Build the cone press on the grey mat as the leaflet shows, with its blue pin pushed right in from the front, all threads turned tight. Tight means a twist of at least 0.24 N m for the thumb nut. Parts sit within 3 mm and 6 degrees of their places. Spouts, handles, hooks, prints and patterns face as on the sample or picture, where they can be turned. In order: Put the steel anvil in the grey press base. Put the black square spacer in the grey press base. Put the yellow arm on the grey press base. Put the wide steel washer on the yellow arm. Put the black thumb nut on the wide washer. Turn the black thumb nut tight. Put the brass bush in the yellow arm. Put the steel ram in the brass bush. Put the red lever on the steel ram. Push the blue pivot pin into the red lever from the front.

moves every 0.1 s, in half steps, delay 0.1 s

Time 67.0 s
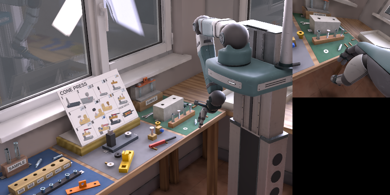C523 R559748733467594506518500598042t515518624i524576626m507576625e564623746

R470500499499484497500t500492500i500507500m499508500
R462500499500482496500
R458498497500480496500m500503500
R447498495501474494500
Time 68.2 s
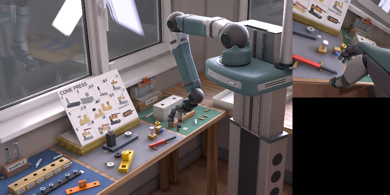C523 R521747727482598493455498589058t515510624i524583626m506583625e529613728

R421498469504466493500
R420498466504466493500
R422498460504466493500
R422498455505466496500
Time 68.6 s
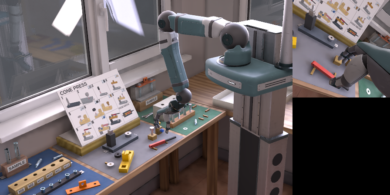C523 R505747720489599492433499575058t515510624i524583626m506583625e518610716

R423498449505466496500
R426498444505466496500
R428498436505466496500
R429498430505466496500
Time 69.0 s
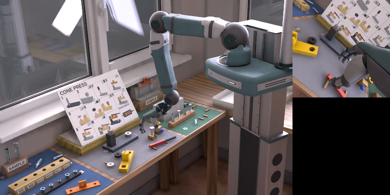C523 R491747710494600494418498558058t515510624i524583626m506583625e511608706

R430496428506466497500
R431496424506466497500
R429498423506466497500
R432504425506468497500
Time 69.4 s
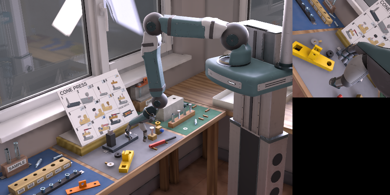C523 R474746693499600499405499531058t515510624i524583626m506583625e503606688

R440508431505472499500
R459510451503482499500
R477512471501490498500
R489508487
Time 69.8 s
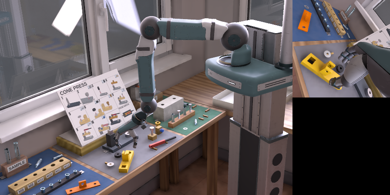C523 R465749683500600502401500517058t515510624i524583626m506583625e501608679

R497504494500498500500
hold
R500500500
hold
R500510500
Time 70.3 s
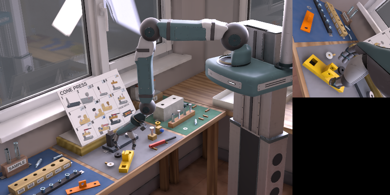C523 R464749682501600502401500516058t515510624i524583626m506583625e501609679

R500524500
R500540500
R500552500
R500556500
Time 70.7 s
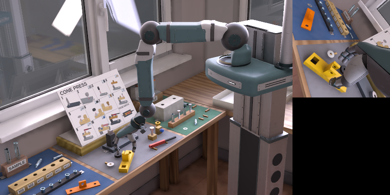C523 R464756682501600502401500516058t515510624i524583626m506583625e501617679

R502552501
R502538501
R500524500
R500512500
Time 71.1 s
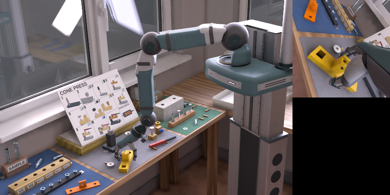C523 R464765682501600502401500516058t515510624i524583626m506583625e501624679

hold
hold
Rt501505500i500495500m500495500
hold
Rt500505500i500495500m500495500
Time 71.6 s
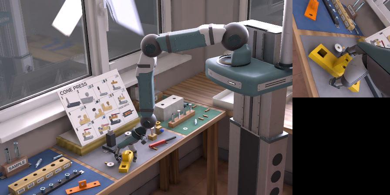C523 R464767682500600502401500516056t515511624i524582626m506582625e501626679

Rt500504500i500495500m500495500
Rt500504500i500494500m500495500
Rt500504500i500494500m500495500
Rt500504500i500494500m500495500
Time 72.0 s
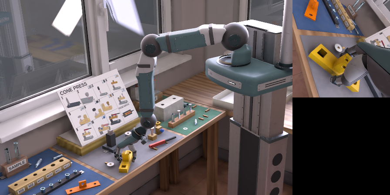C523 R464766682500600502401500516042t515517624i524574626m506575625e501626679

Rt500504500i500500499m501500500
Rt500504500i500501500m500501500
Rt501511498i499493499m500494498
Rt502522494i498485497m499487496
Rt503531490i498480495m499483494
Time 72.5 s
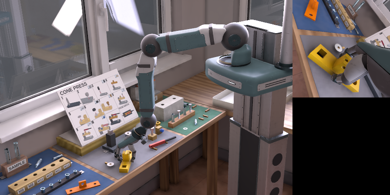C523 R464766682501600502401500516035t515521624i524572626m506572625e501626679

R500498500i498482495
R501488503t503532490i498481495m500484495
R502474508500502500500
R508458530500508500500t503532489i498482495
R518446554500514500500
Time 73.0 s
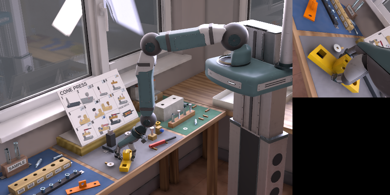C523 R464764683500600502401500516034t515521625i524570626m507570625e501624679

R523444573500518500500
R528448585500520500500
R529452590500522500500
R528452592500522500500
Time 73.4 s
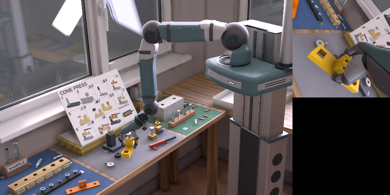C523 R469753697500600502404500529033t515521624i524570626m507570625e503613690

R530452593500522500500
R530452593500522500500
R530452593500522500500
R530452593500522500500
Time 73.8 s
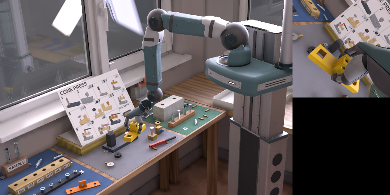C523 R475743716501600501411500545033t515521624i524570626m507570625e510603702

R533452592501520498500
R531452591501520498500
R528458588500520500500
R524466578500516500500
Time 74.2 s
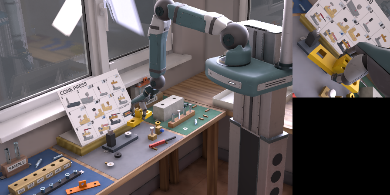C523 R482732738501600501420500560033t515521624i524570626m507570625e521592714

R519482555500510500500
R512496532500506500500
R507502516
hold
